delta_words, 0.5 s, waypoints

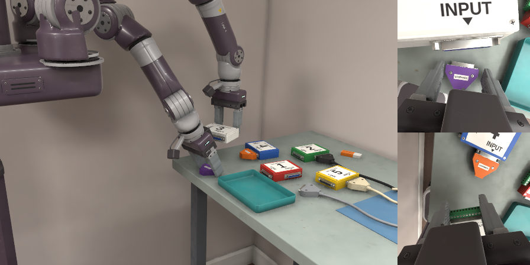R 92 373 1165, 0 100 1, 82 0 -57, 51. L 35 451 1055, 38 88 29, 64 -2 -77, 66. Camera 471, 0 31 95, 100 -1 0

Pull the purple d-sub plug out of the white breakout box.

R right 0 tipaway 0 close 13 L up 7 tipaway 0
